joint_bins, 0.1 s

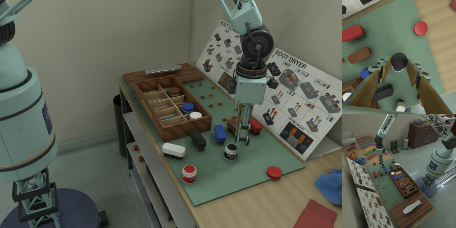R joints 30 51 96 0 31 1, 754 -412 912, 2 -1 -100, -52 -85 0, 49. Torso joints 222. Base. Camera 229 -1028 1525, 32 76 -56, 92 -39 0

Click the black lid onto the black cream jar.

128 128 128 128 128 128 56 128 128 128 128
